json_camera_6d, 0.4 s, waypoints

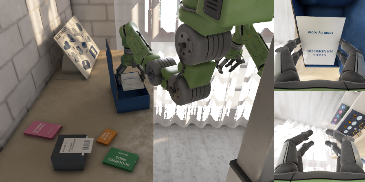R 451 -116 1282, -8 63 77, -96 17 -23, 34, tips 18 -25 146, 18 25 146, -18 25 147, -18 -24 147. L -30 -59 1267, 1 84 55, -98 13 -17, 100, tips 19 60 148, 18 -56 147, -18 -56 147, -18 59 146. Base. Camera 754, -2 -84 -55
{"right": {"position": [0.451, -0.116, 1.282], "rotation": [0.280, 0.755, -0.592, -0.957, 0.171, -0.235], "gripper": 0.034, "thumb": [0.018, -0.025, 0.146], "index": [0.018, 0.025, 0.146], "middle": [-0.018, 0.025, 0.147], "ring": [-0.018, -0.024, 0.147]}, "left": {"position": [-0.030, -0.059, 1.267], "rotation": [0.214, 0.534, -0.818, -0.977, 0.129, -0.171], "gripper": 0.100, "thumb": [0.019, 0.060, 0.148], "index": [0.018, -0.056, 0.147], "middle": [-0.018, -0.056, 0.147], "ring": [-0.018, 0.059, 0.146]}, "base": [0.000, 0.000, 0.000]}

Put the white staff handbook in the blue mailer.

{"right": {"position": [0.451, -0.116, 1.281], "rotation": [0.280, 0.755, -0.593, -0.957, 0.170, -0.235], "gripper": 0.034, "thumb": [0.018, -0.025, 0.146], "index": [0.018, 0.025, 0.146], "middle": [-0.018, 0.025, 0.146], "ring": [-0.018, -0.025, 0.146]}, "left": {"position": [-0.040, -0.030, 1.283], "rotation": [0.214, 0.534, -0.818, -0.977, 0.129, -0.172], "gripper": 0.085, "thumb": [0.019, 0.049, 0.149], "index": [0.018, -0.037, 0.148], "middle": [-0.018, -0.036, 0.148], "ring": [-0.018, 0.034, 0.147]}, "base": [0.000, 0.000, 0.000]}
